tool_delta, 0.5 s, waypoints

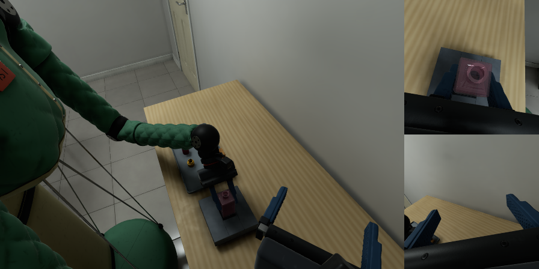R 143 333 149, 55 19 82, 84 -4 -55, 110. L 5 633 331, 24 73 -64, -94 0 -34, 44. Camera 739, -8 70 71, 99 11 0

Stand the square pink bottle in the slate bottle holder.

R500500500500500500500 L494500506500500500490
